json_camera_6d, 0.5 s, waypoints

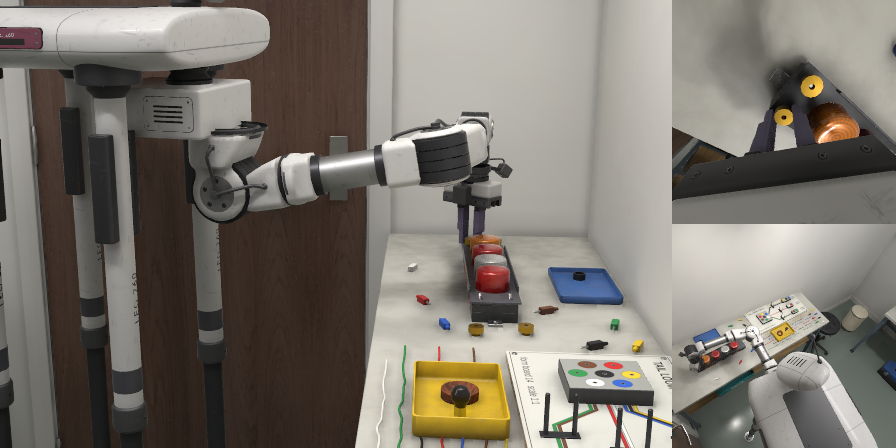R 272 30 1875, -1 97 22, 72 16 -67, 23. Base. Camera 1389, 0 -97 -24
{"arm": {"position": [0.272, 0.030, 1.875], "rotation": [0.693, -0.157, 0.704, 0.721, 0.158, -0.674], "gripper": 0.023}, "base": [0.000, 0.000, 0.000]}

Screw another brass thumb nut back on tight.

{"arm": {"position": [0.273, 0.029, 1.876], "rotation": [0.916, 0.091, -0.390, -0.401, 0.211, -0.892], "gripper": 0.000}, "base": [0.000, 0.000, 0.000]}
